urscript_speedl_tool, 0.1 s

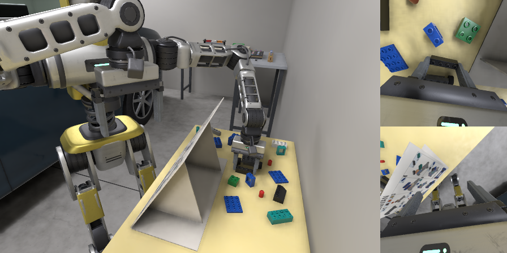R -117 211 427, 0 100 0, -80 0 -60, 110. L 219 514 671, 0 100 0, -93 0 37, 62. Base. Camera 532, 1 45 89, 100 -3 0

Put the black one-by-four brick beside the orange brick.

speedl(in_tool([0.000, 0.000, 0.000, 0.00, 0.00, 0.00]), a=5) # right
rq_move(0) # right
speedl(in_tool([0.001, 0.001, -0.057, 0.00, 0.00, 0.00]), a=5) # left
rq_move(138) # left
set_base([0.000, 0.000, 0.00])
